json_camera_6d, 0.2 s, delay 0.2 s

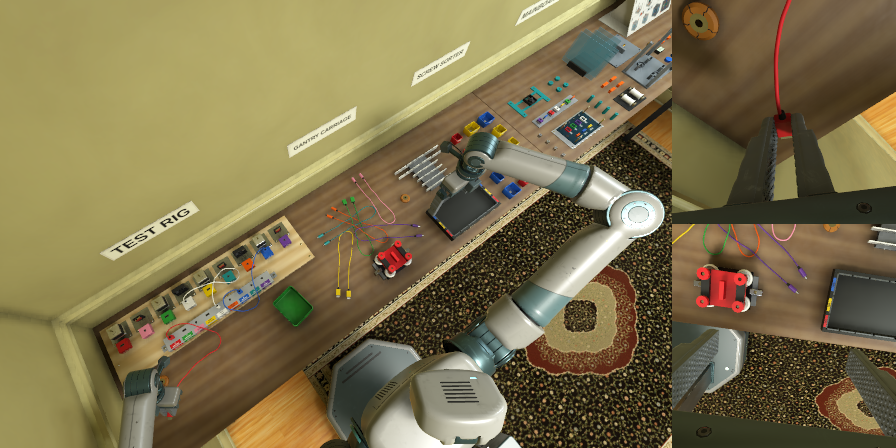R 356 -76 1070, 0 40 92, 81 -54 24, 128. L -530 594 1078, -8 68 73, 100 4 7, 16. Base. Camera 1353, 0 -40 -92
{"right": {"position": [0.356, -0.076, 1.070], "rotation": [-0.589, -0.740, 0.326, 0.808, -0.539, 0.236], "gripper": 0.128}, "left": {"position": [-0.530, 0.594, 1.078], "rotation": [-0.018, -0.734, 0.679, 0.997, 0.041, 0.071], "gripper": 0.016}, "base": [0.000, 0.000, 0.000]}

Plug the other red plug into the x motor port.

{"right": {"position": [0.356, -0.076, 1.070], "rotation": [-0.589, -0.739, 0.327, 0.808, -0.538, 0.238], "gripper": 0.128}, "left": {"position": [-0.599, 0.506, 1.044], "rotation": [-0.094, -0.892, 0.443, 0.973, 0.012, 0.230], "gripper": 0.000}, "base": [0.000, 0.000, 0.000]}
